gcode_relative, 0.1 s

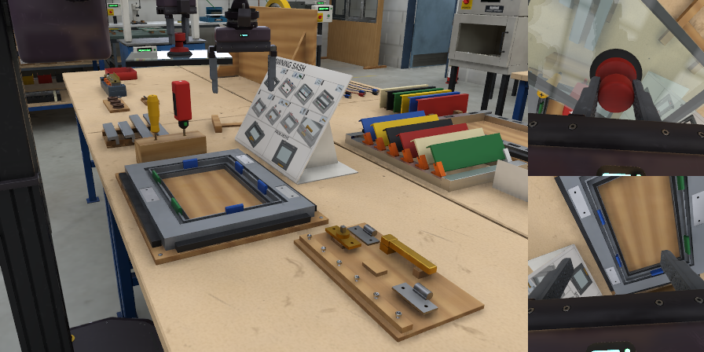R 377 -242 267, 0 0 -100, -96 26 0, 110. L 379 247 323, 0 -1 -100, 95 32 -1, 38. Base. Camera -9 -1140 452, 40 83 -37, 90 -44 0

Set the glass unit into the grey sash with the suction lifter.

T1 G91 G1 X0.0 Y-0.4 Z-0.1
T2 G91 G1 X0.0 Y-0.4 Z0.1 A0.0 B0.0 C0.0 S28.9
M100 (base) -7.8 -23.1 0.0
